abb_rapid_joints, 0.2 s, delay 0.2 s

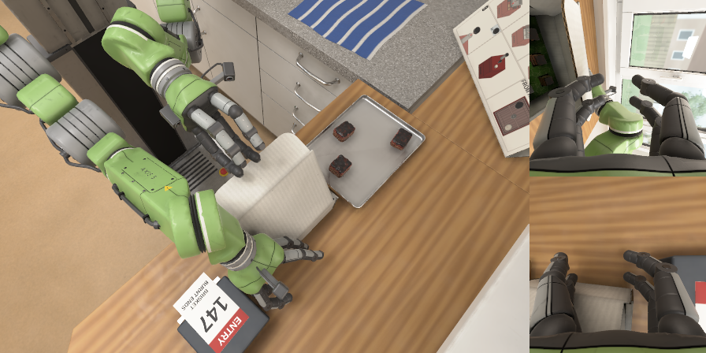R joints -8 28 33 49 158 95 -114, 742 -77 54, 48 19 -85, 11 -98 -16, 79, tips 18 -79 145, 18 16 147, -18 16 147, -18 -74 146. L joints -39 -6 41 105 114 86 1, 585 -10 254, 97 2 -25, 25 0 97, 38, tips 18 27 146, 18 -27 147, -18 -27 146, -18 27 147. Torso joints 720. Base. Camera 771 -126 652, -33 26 -91, 69 72 -4
T_ROB_R: MoveAbsJ [-7.8,27.9,33.3,48.9,158.5,95.1,-114.5], vmax, fine, tool0;
T_ROB_R: g_MoveTo 79.0;
T_ROB_R: Set_thumb [18.3,-78.9,145.4];
T_ROB_R: Set_index [18.4,16.1,146.6];
T_ROB_R: Set_middle [-18.4,16.0,146.7];
T_ROB_R: Set_ring [-18.4,-73.7,146.4];
T_ROB_L: MoveAbsJ [-39.3,-6.1,40.6,104.7,113.7,86.5,1.1], vmax, fine, tool0;
T_ROB_L: g_MoveTo 38.1;
T_ROB_L: Set_thumb [18.4,27.0,146.3];
T_ROB_L: Set_index [18.4,-27.0,146.6];
T_ROB_L: Set_middle [-18.4,-26.8,146.2];
T_ROB_L: Set_ring [-18.4,26.7,146.5];
Set_torso [720.4];
Set_base [0.0,0.0,0.0];

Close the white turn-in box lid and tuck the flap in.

T_ROB_R: MoveAbsJ [-7.8,27.9,33.3,49.0,158.5,95.0,-114.4], vmax, fine, tool0;
T_ROB_R: g_MoveTo 80.0;
T_ROB_R: Set_thumb [18.2,-79.0,145.2];
T_ROB_R: Set_index [18.4,15.9,146.9];
T_ROB_R: Set_middle [-18.4,16.3,146.8];
T_ROB_R: Set_ring [-18.4,-74.1,146.3];
T_ROB_L: MoveAbsJ [-39.0,-8.3,38.6,104.3,115.2,86.8,3.2], vmax, fine, tool0;
T_ROB_L: g_MoveTo 38.2;
T_ROB_L: Set_thumb [18.4,26.5,146.3];
T_ROB_L: Set_index [18.4,-27.4,146.5];
T_ROB_L: Set_middle [-18.4,-26.6,146.2];
T_ROB_L: Set_ring [-18.4,27.0,146.6];
